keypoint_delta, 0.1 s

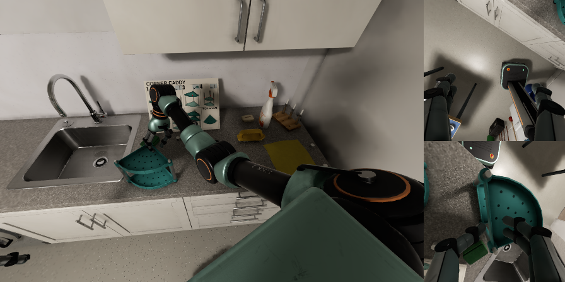R -233 550 464, -26 94 -23, -67 -35 -66, 28, tips 0 -23 145, 12 22 147, -12 22 147. L -470 434 12, 0 100 0, 85 0 53, 126, tips 0 75 145, 12 -74 147, -12 -74 147. Base. Head -32 48. Camera 739, 0 74 67, 100 0 0

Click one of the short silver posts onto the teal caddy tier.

R521497501482499501471488506t500500500i500501500m500501500 L501500500499500500499500500 B500500500 E500500
